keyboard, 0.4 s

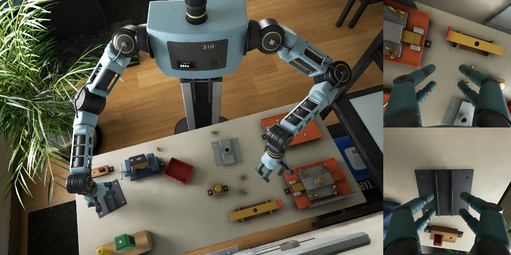R -447 1090 220, 0 100 0, -89 0 -46, 47, tips 19 -32 131, 19 31 131, -19 31 131, -19 -31 131. L 237 1018 287, 2 96 -28, -88 -11 -46, 41, tips 19 29 131, 19 -29 131, -19 -29 131, -19 29 131. Base. Camera 1138, -6 90 44, 100 7 0

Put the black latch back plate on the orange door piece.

R> d4 f14
